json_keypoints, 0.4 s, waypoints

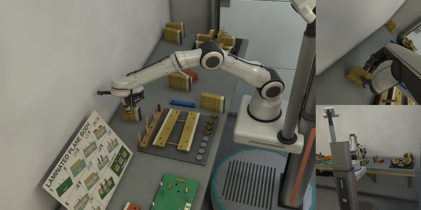R 720 178 946, 0 0 -100, 18 -98 0, 21, tips 21 46 176, 34 88 178, 9 89 177, -14 57 90, -30 56 81. Base. Camera 55 1338 2164, 30 -67 -68, -94 -32 -9
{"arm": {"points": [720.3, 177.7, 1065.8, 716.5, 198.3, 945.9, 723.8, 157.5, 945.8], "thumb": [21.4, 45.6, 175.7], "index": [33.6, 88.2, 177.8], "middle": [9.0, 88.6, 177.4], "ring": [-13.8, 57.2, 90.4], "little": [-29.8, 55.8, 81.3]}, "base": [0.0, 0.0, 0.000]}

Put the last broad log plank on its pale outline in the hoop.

{"arm": {"points": [716.9, 171.1, 1113.6, 714.5, 184.2, 993.6, 719.1, 158.2, 993.6], "thumb": [22.4, 58.6, 172.7], "index": [32.6, 80.7, 176.0], "middle": [8.1, 81.2, 174.6], "ring": [-13.7, 58.2, 83.9], "little": [-29.7, 57.7, 75.9]}, "base": [0.1, 0.0, 0.000]}
